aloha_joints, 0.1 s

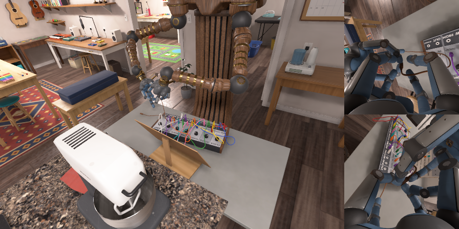R joints 77 78 -122 119 111 -25 30, 551 -162 201, 23 79 -58, 96 -28 0, 3, tips 0 -11 163, 115 0 177, 0 12 163, -115 0 177. L joints 28 54 -83 104 76 -75 8, 553 -148 224, -16 -55 -82, -51 76 -40, 45, tips 0 33 178, 32 0 179, 0 -32 179, -32 0 179. Torso joints 426. Base. Camera 1362 641 879, -62 -51 -59, -58 81 -9
[0.494, 0.941, -1.456, 1.819, 1.334, -1.313, 0.137, 0.23, 0.000, 0.033, 0.178, 0.032, 0.000, 0.179, 0.000, -0.032, 0.179, -0.032, 0.000, 0.179, 1.339, 1.357, -2.127, 2.078, 1.938, -0.434, 0.527, 0.02, 0.000, -0.011, 0.163, 0.115, 0.000, 0.177, 0.000, 0.012, 0.163, -0.115, 0.000, 0.177, 0.426, 0.000, 0.000, 0.000]

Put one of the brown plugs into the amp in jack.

[0.494, 0.941, -1.456, 1.819, 1.334, -1.313, 0.137, 0.19, 0.000, 0.029, 0.178, 0.027, 0.000, 0.179, 0.000, -0.027, 0.179, -0.027, 0.000, 0.179, 1.339, 1.357, -2.127, 2.078, 1.938, -0.434, 0.526, 0.00, 0.000, 0.012, 0.140, 0.116, 0.000, 0.177, 0.000, -0.023, 0.124, -0.115, 0.000, 0.177, 0.426, 0.000, 0.000, 0.000]
